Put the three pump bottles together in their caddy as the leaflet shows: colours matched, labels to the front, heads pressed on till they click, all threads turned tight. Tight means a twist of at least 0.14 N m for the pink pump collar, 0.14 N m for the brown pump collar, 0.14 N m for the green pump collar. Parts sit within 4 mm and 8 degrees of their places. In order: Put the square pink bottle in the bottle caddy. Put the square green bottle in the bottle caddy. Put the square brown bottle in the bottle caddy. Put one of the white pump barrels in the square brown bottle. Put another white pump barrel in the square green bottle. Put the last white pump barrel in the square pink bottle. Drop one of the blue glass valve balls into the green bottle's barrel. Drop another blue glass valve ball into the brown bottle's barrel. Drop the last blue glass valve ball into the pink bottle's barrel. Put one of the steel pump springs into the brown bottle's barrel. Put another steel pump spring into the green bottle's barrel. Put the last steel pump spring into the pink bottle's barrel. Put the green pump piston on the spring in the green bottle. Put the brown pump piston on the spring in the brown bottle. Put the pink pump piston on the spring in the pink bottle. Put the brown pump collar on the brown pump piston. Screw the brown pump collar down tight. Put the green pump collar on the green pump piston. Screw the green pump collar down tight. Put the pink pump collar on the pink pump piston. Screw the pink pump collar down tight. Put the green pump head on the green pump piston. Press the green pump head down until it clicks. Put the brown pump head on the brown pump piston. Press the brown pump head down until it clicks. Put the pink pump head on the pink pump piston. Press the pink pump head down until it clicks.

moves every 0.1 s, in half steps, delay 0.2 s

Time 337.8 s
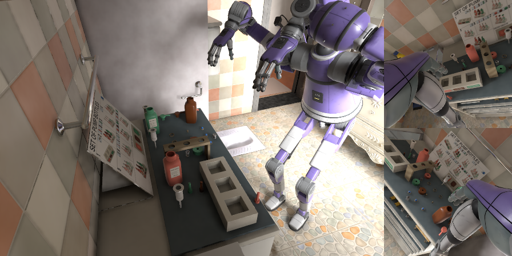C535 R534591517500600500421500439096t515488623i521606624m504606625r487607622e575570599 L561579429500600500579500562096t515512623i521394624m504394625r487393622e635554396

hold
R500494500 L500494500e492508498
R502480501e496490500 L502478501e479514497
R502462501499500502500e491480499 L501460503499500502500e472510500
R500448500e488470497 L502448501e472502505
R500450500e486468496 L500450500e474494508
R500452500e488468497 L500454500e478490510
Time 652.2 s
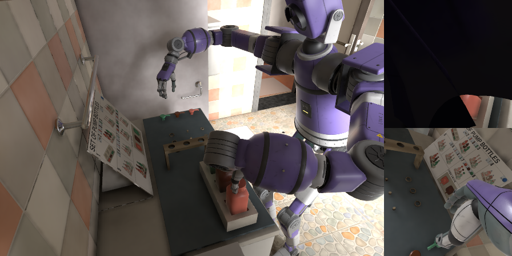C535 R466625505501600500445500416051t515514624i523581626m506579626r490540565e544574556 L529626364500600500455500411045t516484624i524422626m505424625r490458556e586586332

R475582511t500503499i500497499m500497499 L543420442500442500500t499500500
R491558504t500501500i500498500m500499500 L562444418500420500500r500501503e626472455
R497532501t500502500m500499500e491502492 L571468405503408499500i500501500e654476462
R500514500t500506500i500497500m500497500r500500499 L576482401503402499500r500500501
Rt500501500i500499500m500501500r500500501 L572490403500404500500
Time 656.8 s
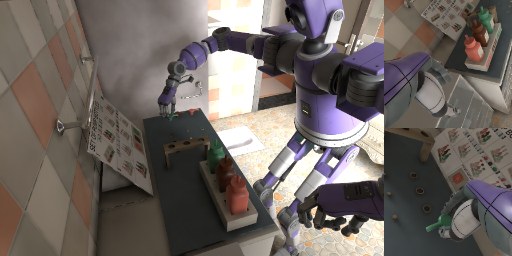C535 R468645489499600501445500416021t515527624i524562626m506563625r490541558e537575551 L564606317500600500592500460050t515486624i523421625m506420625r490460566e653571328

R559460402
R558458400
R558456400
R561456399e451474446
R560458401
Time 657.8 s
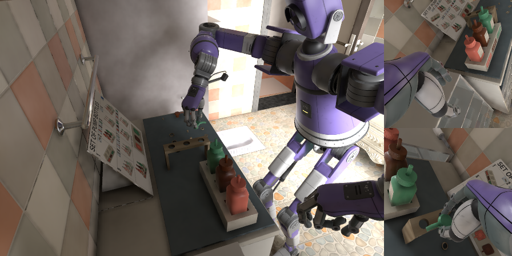C535 R500622435499600501445500416021t515527624i524562626m506563625r490542556e517564528 L564606317500600500592500460050t515486624i523421625m506420625r490460566e653571328

R554464411t500519495r499501499e477466401
R541476434e487478423
R525496457e491492451
R512506479
hold
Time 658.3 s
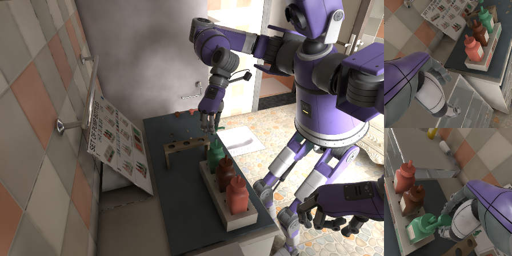C535 R516611409500600501445501416020t515527624i524562626m506563625r489543555e509555502 L564606317500600500592500460050t515486624i523421625m506420625r490460566e653571328

hold
hold
hold
hold
R498500499500502500500
R498502499497506501500
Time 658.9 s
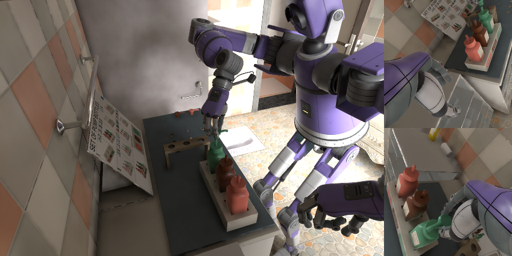C535 R517612406500600501445500416020t515527624i523561626m506563625r489543555e509555499 L564606317500600500592500460050t515486624i523421625m506420625r490460566e653571328

R497504498497508501500
R498506499497506501500
R500510500
R500512500
R500512500
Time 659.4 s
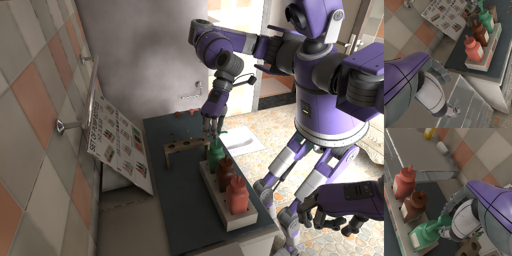C535 R517613406499600499441499419020t515527624i523561625m506563625r489543555e508555498 L564606317500600500592500460050t515486624i523421625m506420625r490460566e653571328

R500514500
R500514500
R500498500
hold
hold
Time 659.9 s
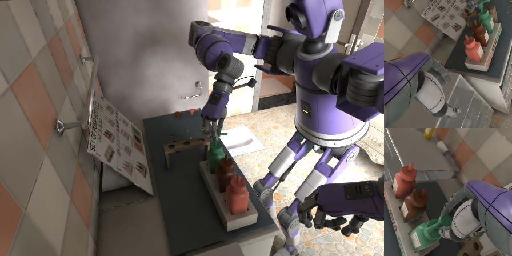C535 R517615406499600498442498419020t514527624i524561626m506563625r489543555e508557498 L564606317500600500592500460050t515486624i523421625m506420625r490460566e653571328

hold
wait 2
R499500502t501514497i499493498m500494498
Rt500504499i500498499m500498499
Rt500499500i500501500m500501500
Rt500499500m500501500
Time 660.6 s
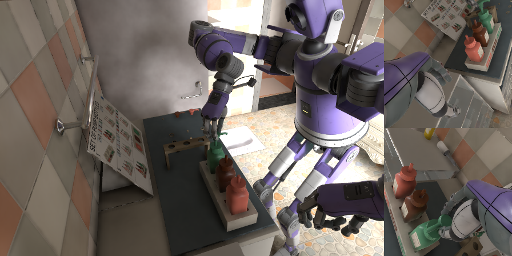C535 R517614406499600499441499419021t514526625i524563626m506563625r489543555e508557498 L564606317500600500592500460050t515486624i523421625m506420625r490460566e653571328

Rt500499500i499501500m500502500
Rt500498500i499502500m500502500
Rt501495500i499508500m500506500r500499502
R500498500i500508500m500506500r501498506
R497486501503500499500t501499500r501498507
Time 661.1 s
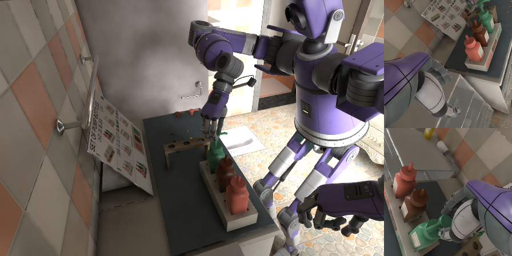C535 R517614406499600499441499419027t514524625i524565626m506566625r489543555e508557498 L564606317500600500592500460050t515486624i523421625m506420625r490460566e653571328

R496474502i500501500r500498506
R499480502m501501500r500499505
R499492502t500501500i500499499
hold
hold
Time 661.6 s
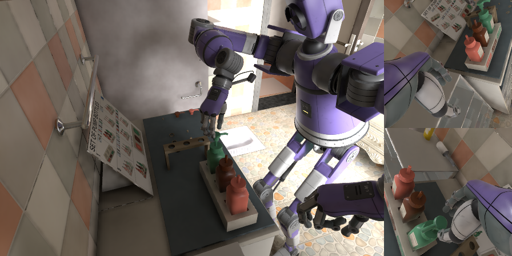C535 R516611406500600500441500419036t515521625i523572626m506572625r490540563e509555499 L564606317500600500592500460050t515486624i523421625m506420625r490460566e653571328

Rt500504500i500497500m500497500
Rt500506500i500496500m500495500
Rt500506500i500496500m500495500
Rt500506500i500496500m500495500
Rt500505500i500496500m500495500
Rt500505500i500496500m500495500
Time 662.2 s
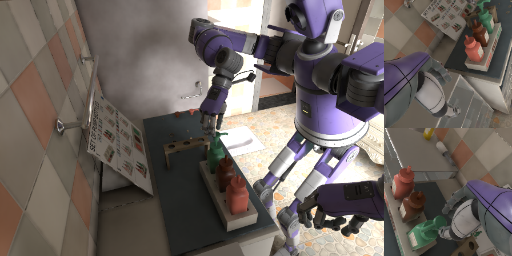C535 R516610406500600500441500419025t515527625i523567625m507567625r490540566e509555499 L564606317500600500592500460050t515486624i523421625m506420625r490460566e653571328

Rt500505500i500496500m500495500
Rt500505500i500496500m500495500
Rt500506500i500496500m500494500
Rt500506500i500496500m500494500
Rt500506500i500495500m500494500
